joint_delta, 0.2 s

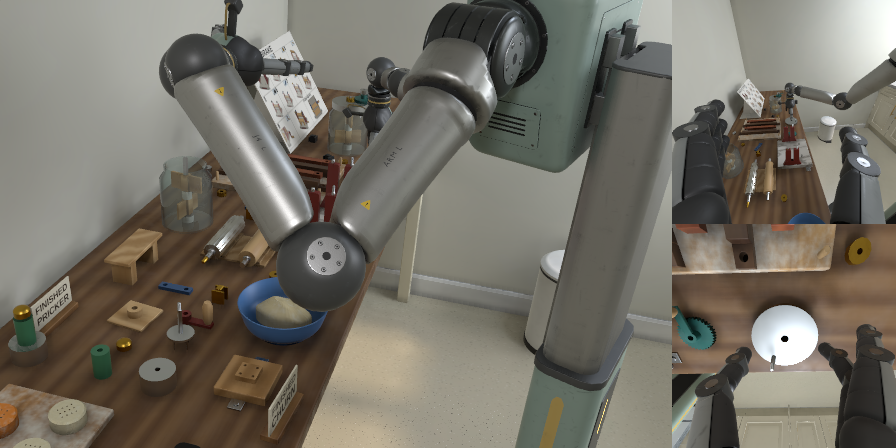R joints 30 11 21 65 -9 -97 53, 599 -446 78, -1 0 -100, 39 -92 0, 80, tips 0 -49 150, 23 86 142, 0 49 151, -23 88 140. L joints -2 54 30 125 -65 38 148, 439 224 504, 29 -95 -13, -95 -27 -11, 126, tips 0 76 145, 23 -74 147, 0 -74 147, -23 -74 147. Torso joints 926. Base. Camera -277 1072 792, 48 -74 -47, -82 -57 6

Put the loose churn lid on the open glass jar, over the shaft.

R500500500500500500500546t500475495i500491504m500525496r500486507 B500500500
